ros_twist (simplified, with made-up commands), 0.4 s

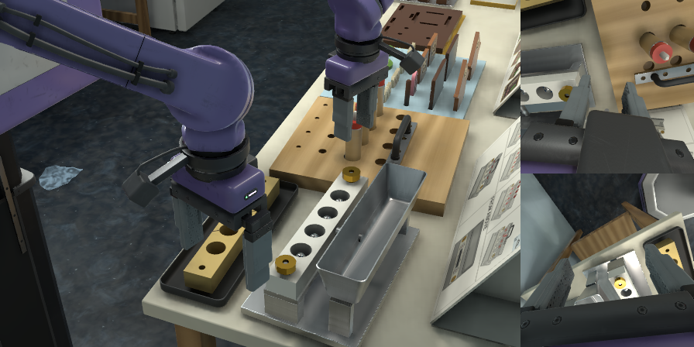R 517 -74 195, 0 0 -100, -99 16 0, 94. L 470 334 141, 0 0 -100, 20 98 0, 44. Base. Camera 901 -550 724, -47 68 -57, 83 55 -3

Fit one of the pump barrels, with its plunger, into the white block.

right_twist: {linear: {x: 0.001, y: -0.001, z: 0.000}, angular: {x: 0.00, y: 0.00, z: 0.00}}
right_gripper: {position: 0.094}
left_twist: {linear: {x: -0.028, y: 0.063, z: 0.004}, angular: {x: 0.01, y: 0.01, z: 1.88}}
left_gripper: {position: 0.044}
cmd_vel: {linear: {x: 0.000, y: 0.000}, angular: {z: 0.000}}
